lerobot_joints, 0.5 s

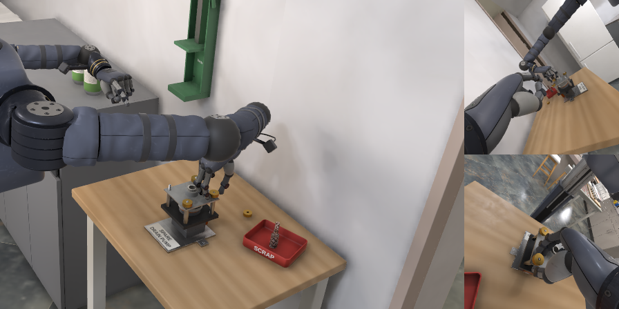R joints 85 23 -103 57 120 -102 -137, 536 -177 134, 0 1 -100, -98 17 0, 28, tips 15 25 125, 24 68 125, 7 68 126, -10 40 66, -22 40 59. L joints 40 57 -44 83 142 -72 -88, 502 222 200, 3 -64 -77, -3 77 -64, 0, tips 32 -78 95, 29 -109 121, 6 -40 64, -10 -38 59, -22 -37 55. Torso joints 791. Camera -302 -1082 958, 61 62 -50, 76 -64 12
{"right_j1.pos": 85.0, "right_j2.pos": 22.7, "right_j3.pos": -103.2, "right_j4.pos": 56.7, "right_j5.pos": 120.2, "right_j6.pos": -101.5, "right_j7.pos": -137.3, "right_grip.pos": 29, "right_thumb_x.pos": 14.7, "right_thumb_y.pos": 25.4, "right_thumb_z.pos": 124.5, "right_index_x.pos": 23.8, "right_index_y.pos": 68.2, "right_index_z.pos": 125.2, "right_middle_x.pos": 6.6, "right_middle_y.pos": 68.2, "right_middle_z.pos": 125.8, "right_ring_x.pos": -9.8, "right_ring_y.pos": 40.1, "right_ring_z.pos": 65.7, "right_little_x.pos": -21.8, "right_little_y.pos": 39.6, "right_little_z.pos": 59.2, "left_j1.pos": 40.2, "left_j2.pos": 56.9, "left_j3.pos": -44.1, "left_j4.pos": 82.8, "left_j5.pos": 141.9, "left_j6.pos": -71.8, "left_j7.pos": -87.9, "left_grip.pos": 0, "left_thumb_x.pos": 32.4, "left_thumb_y.pos": -78.0, "left_thumb_z.pos": 94.7, "left_index_x.pos": 29.1, "left_index_y.pos": -109.4, "left_index_z.pos": 121.0, "left_middle_x.pos": 5.7, "left_middle_y.pos": -40.4, "left_middle_z.pos": 63.8, "left_ring_x.pos": -9.6, "left_ring_y.pos": -37.6, "left_ring_z.pos": 59.2, "left_little_x.pos": -21.5, "left_little_y.pos": -37.5, "left_little_z.pos": 54.7, "t1.pos": 791.0}

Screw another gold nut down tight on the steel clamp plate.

{"right_j1.pos": 88.9, "right_j2.pos": 17.0, "right_j3.pos": -109.8, "right_j4.pos": 64.8, "right_j5.pos": 102.7, "right_j6.pos": -107.6, "right_j7.pos": -172.3, "right_grip.pos": 28, "right_thumb_x.pos": 14.9, "right_thumb_y.pos": 25.9, "right_thumb_z.pos": 124.5, "right_index_x.pos": 23.8, "right_index_y.pos": 68.3, "right_index_z.pos": 125.2, "right_middle_x.pos": 6.5, "right_middle_y.pos": 67.9, "right_middle_z.pos": 125.8, "right_ring_x.pos": -9.8, "right_ring_y.pos": 40.0, "right_ring_z.pos": 65.7, "right_little_x.pos": -21.7, "right_little_y.pos": 39.6, "right_little_z.pos": 59.3, "left_j1.pos": 40.3, "left_j2.pos": 56.9, "left_j3.pos": -44.1, "left_j4.pos": 82.9, "left_j5.pos": 141.8, "left_j6.pos": -71.8, "left_j7.pos": -87.7, "left_grip.pos": 0, "left_thumb_x.pos": 32.6, "left_thumb_y.pos": -78.7, "left_thumb_z.pos": 94.0, "left_index_x.pos": 29.0, "left_index_y.pos": -109.9, "left_index_z.pos": 121.9, "left_middle_x.pos": 5.7, "left_middle_y.pos": -40.4, "left_middle_z.pos": 63.7, "left_ring_x.pos": -9.6, "left_ring_y.pos": -37.7, "left_ring_z.pos": 59.0, "left_little_x.pos": -21.3, "left_little_y.pos": -37.5, "left_little_z.pos": 54.7, "t1.pos": 790.1}
